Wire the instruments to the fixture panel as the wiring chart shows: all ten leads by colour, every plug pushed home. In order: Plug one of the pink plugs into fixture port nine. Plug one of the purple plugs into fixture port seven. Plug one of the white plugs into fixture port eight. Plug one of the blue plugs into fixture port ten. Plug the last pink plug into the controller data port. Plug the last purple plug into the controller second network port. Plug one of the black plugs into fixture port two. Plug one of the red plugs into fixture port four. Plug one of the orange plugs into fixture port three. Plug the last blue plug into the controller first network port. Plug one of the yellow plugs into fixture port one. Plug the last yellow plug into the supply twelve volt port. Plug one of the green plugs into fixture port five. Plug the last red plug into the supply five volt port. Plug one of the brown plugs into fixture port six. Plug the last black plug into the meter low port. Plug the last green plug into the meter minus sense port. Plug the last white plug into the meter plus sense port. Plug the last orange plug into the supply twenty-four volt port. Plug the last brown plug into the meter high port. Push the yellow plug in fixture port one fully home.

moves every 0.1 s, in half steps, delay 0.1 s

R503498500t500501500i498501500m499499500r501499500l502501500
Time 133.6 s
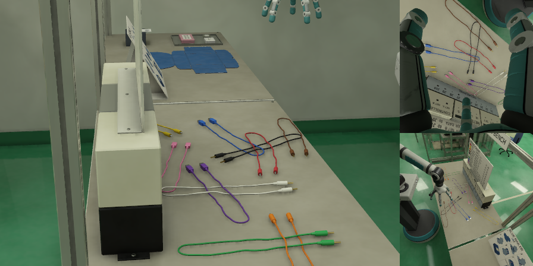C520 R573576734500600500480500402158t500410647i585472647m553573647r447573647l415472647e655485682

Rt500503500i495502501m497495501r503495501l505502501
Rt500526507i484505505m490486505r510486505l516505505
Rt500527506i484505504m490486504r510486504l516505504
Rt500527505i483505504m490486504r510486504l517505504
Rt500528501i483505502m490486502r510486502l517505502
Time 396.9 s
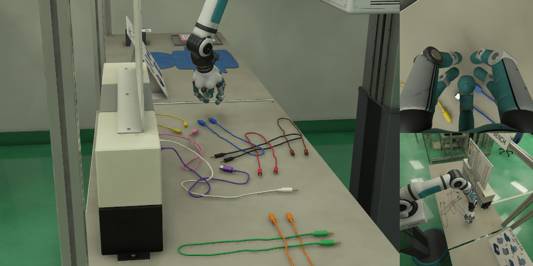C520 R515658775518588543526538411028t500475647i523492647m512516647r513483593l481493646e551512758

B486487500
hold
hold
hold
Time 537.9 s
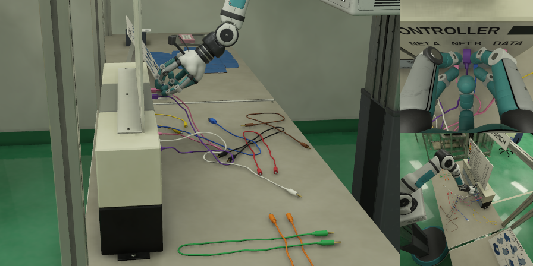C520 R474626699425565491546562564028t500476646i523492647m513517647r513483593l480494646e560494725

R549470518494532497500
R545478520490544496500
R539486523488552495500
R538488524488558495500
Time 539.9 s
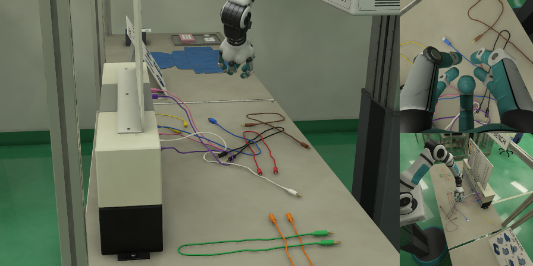C520 R534620722515582555513554417028t500476646i523493647m512517647r513483593l480494646e570482719

R553508519494562497500
R550510519494562497500
R545510520493562496500
R542510520493562496500
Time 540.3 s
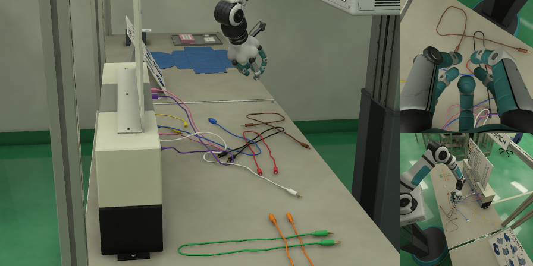C520 R544622725536583542479551416028t500476646i523493647m512517647r513483593l480494646e567482724

R538512521493560496500
R533512523493560496500
R528514526494562497500
R524514527494562497500
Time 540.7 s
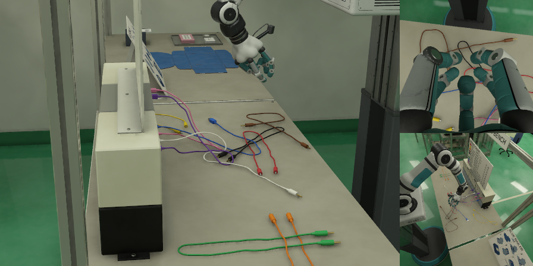C520 R552625728552584517445548432028t500476646i523493647m512517647r513483593l480494646e563481733

R519516529493560496500
R514516532491560497500
R508518535493560496500
R504518539493560496500
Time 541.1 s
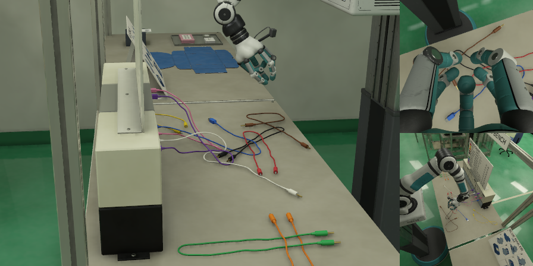C520 R555629734555582484419547465028t500476646i523493647m512517647r513483593l480494646e557482751

R499520543491560497500
R495520547491560497500
R491522551493560496500
R487522556491560497500
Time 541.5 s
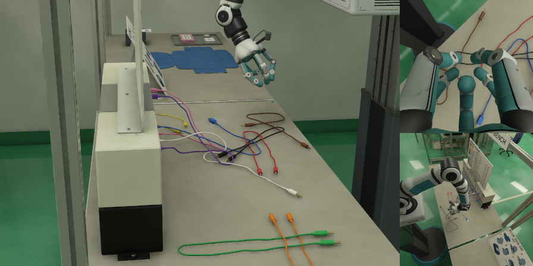C520 R554634743543579456413549502028t500476646i523493647m512517647r513483593l480494646e554486769

R481524562491560497500
R477524566491560497500
R476524570491560497500
R473524576491560497500
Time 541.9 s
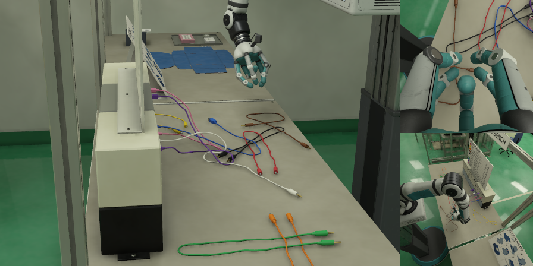C520 R548639757520574436423552537028t500476646i523493647m512517647r513483593l480494646e556493790

R470526579493560499500
R468526585492560500500
R468528590492560500500
R468528593492558500500
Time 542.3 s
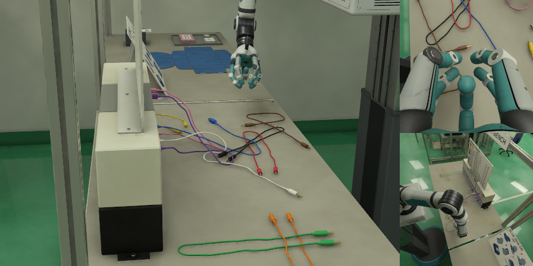C520 R539645775490570429447557563028t500476646i523493647m512517647r513483593l480494646e562502809

R471524585493552499500
R476520573493544499500
R484514553496532502500
R490508534499522501500
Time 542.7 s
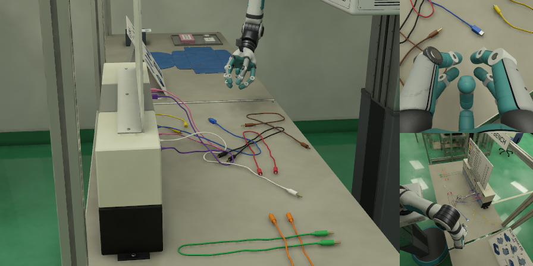C520 R533650791467566432470561573028t500476646i523493647m512517647r513483593l480494646e569509821

R496502516500512500500
hold
hold
hold
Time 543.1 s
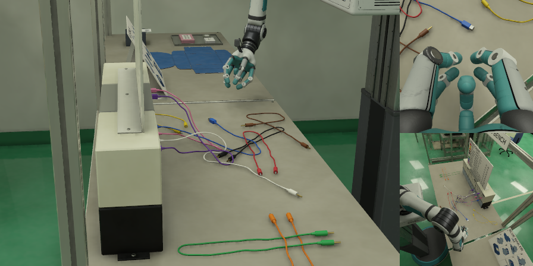C520 R532650794464566434474561575028t500476646i523493647m512517647r513483593l480494646e570509822

R501498499
R501498496
hold
hold
hold
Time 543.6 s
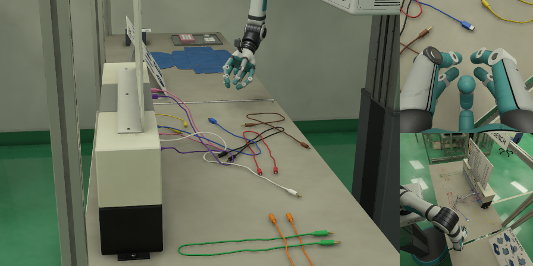C520 R532650793464566434474561575028t500476646i523493647m512517647r513483593l480494646e569509821

B500502500
B501508500
B502518500
B504527500
B505536500
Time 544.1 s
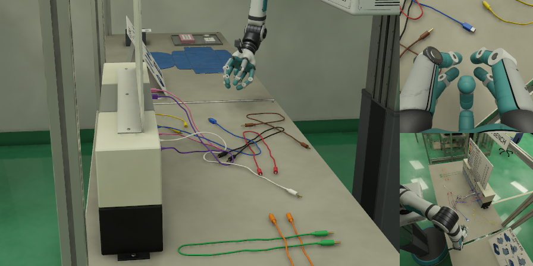C520 R532650789464565434474561575028t500476646i523493647m512517647r513483593l480494646e569509814

B505544499
B506551499
B507556500
R501498499 B508561500
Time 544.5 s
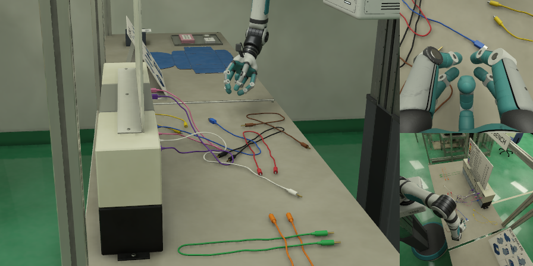C520 R532650768464566434474561575028t500476646i523493647m512517647r513483593l480494646e569509793

B508565499
B508568499
B508569500
B508568500
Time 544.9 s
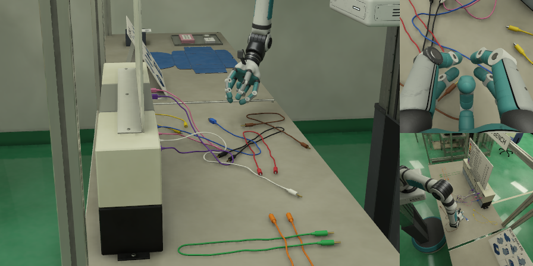C520 R532650739464566434474561575028t500476646i523493647m512517647r513483593l480494646e569509764

B508566499
B508563499
B508559500
B507554500
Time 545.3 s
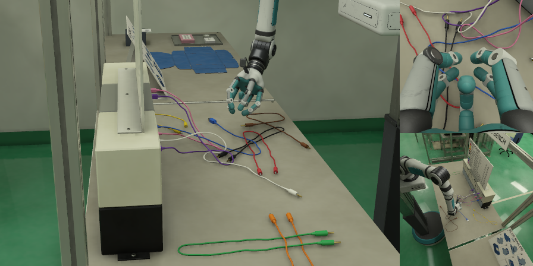C520 R532650711464566434475561575028t500476646i523493647m512517647r513483593l480494646e569509736

B506548500
B505541500
B504532500
B503523499
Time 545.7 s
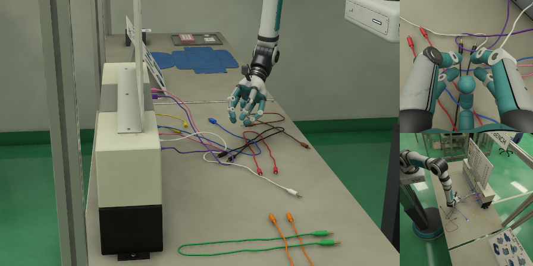C520 R532650692464566434475561575028t500476646i523493647m512517647r513483593l480494646e569509721

B501514499
hold
hold
hold
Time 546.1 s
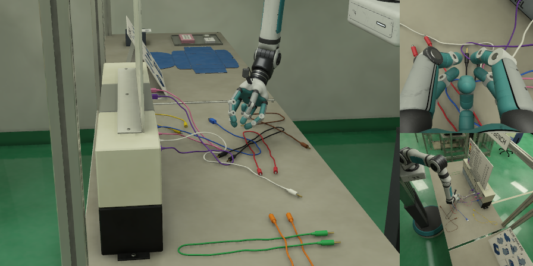C520 R532650686463566434475561575028t500476646i523493647m512517647r513483593l480494646e569509714

hold
hold
hold
hold
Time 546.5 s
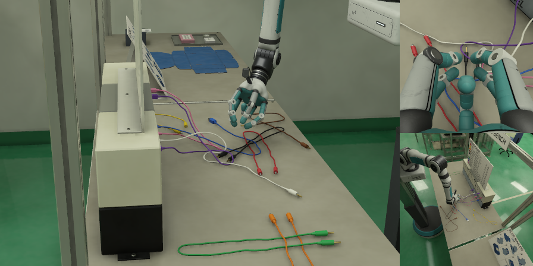C520 R532650686463566434475561575028t500476646i523493647m512517647r513483593l480494646e569509714

hold
R503504500
R503510500
R503522500500498500500
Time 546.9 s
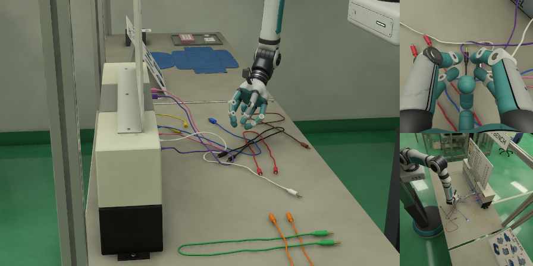C520 R532651686463566434475561575028t500476646i523493647m512517647r513483593l480494646e569510714

R503534500
R503538500
R504538498
R503530500501500501500
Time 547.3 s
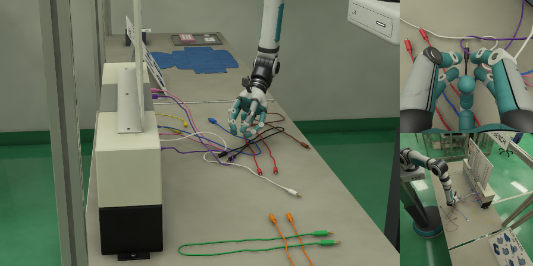C520 R532659686464565433474561574028t500476646i523493647m512517647r513483593l480494646e569516715

R503518500
R503506500
hold
hold
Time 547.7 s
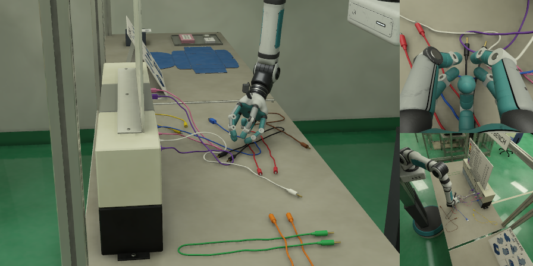C520 R532662686464566434474561575028t500476646i523493647m512517647r513483593l480494646e568521715

Rm497497500l504501500
hold
hold
hold
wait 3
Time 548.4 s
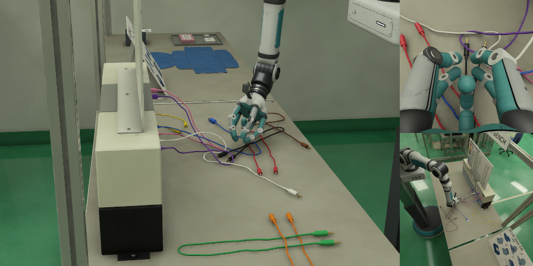C520 R532662686464566434474561575026t500476646i523493647m510514647r513483593l484495646e568521715

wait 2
R497508489
R492518479500502500500
R489530474500504500500
R486534474
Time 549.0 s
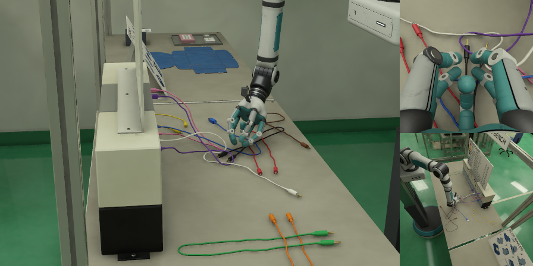C520 R530666683463566434475561575026t500476646i523493647m510514647r513483593l484495646e566525713

R489532476
R491524481
R492514482
R492506482
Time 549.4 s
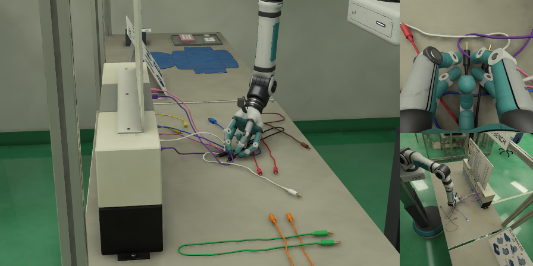C520 R528672679463566434475561575025t500476646i523493647m509512646r513483593l485495646e564530710

R494504483
R495504487m502503502l499501501
Rm503506504l498502502
R500504494m504508505l498503502
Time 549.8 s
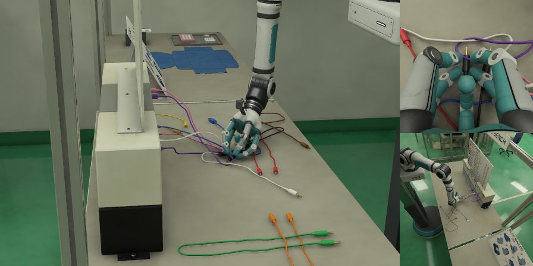C520 R527672677462566435475561575023t500476646i523493647m508510645r513483593l486495646e562530709

Rm505511505l497503503
Rm505513505l495503503
Rm505513504l493503503
R497506494m490490492l514506491
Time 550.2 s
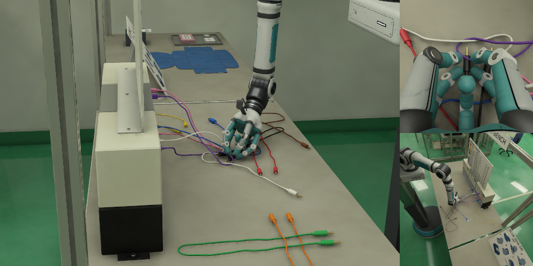C520 R527672677462566435475561575025t500476646i523493647m510512647r513483593l487496647e563530709

Rm490489492
Rl512505493
Rm493495495l509505494
Rm492498496l510507493
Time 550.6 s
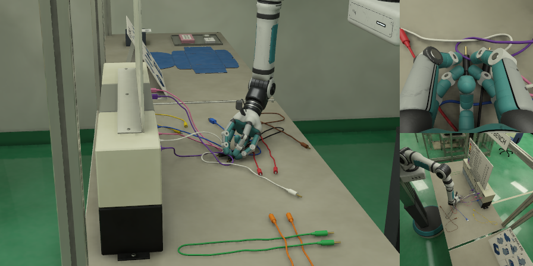C520 R526673677462566435475561576021t500476646i523492647m508506644r513483593l490495646e562531708

Rm492499497
Rl510506493
Rm492499497
Rm492500497
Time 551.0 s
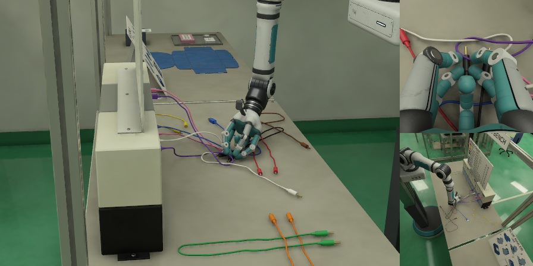C520 R526672676462566435475561576021t500476646i523492647m508506644r513483593l490495645e562531708

hold
hold
R503500500
R504496504
